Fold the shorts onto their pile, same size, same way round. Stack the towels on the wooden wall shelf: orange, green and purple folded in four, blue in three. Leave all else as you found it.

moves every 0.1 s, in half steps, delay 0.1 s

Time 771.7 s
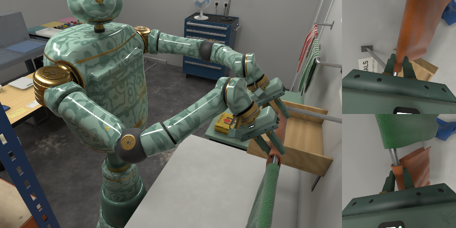C536 R574619369564571469436571530022e476609363 L594619409564570469437571531021e541593495

R493492504 L492494502
L490492503
R491490505 L489490504
R491490505 L489490506
R491490505
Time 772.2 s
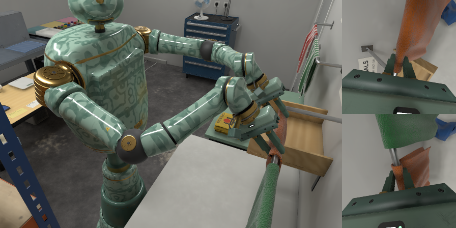C536 R574619369563571469436571530022e476609363 L593619409564571469437571531021e541593496

R489488506 L491492505
L489490506
R491490505 L489490506
R493492504 L490490503
R495494503 L492492502
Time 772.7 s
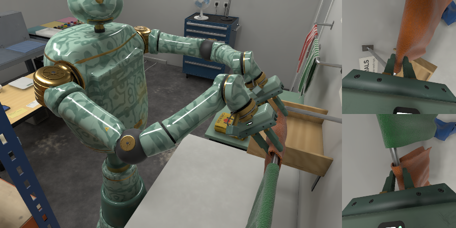C536 R573617370563571469436571530021e476608363 L592618410564570469437571531021e541593496

R495496503500500500497 L492492502
R496496502 L495496503
R498498501500500500497 L496498502500500500497
R498498501 L496498502
R496496502500500500497 L496498502501500502497
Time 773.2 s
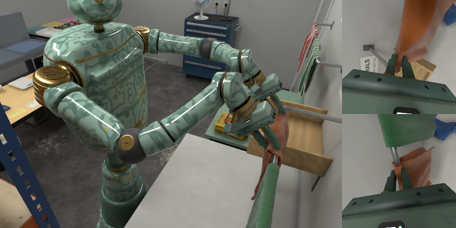C536 R572616370564571469436571531016e476608363 L591616410564570469437571531017e541592497

R496496502 L496496502
R496496502 L496496502500500500497
R496496502 L496496502
R496496502500500500497 L496498502500500500497
R495496503 L495496503
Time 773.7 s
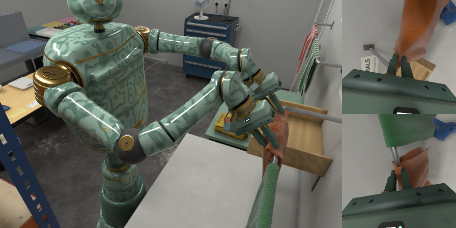C536 R571615371564571469436571530013e475608362 L590616411564570469437571531011e541592497

R495494503 L495494503
R495494503 L495494503
L496496502500500500497
hold
hold
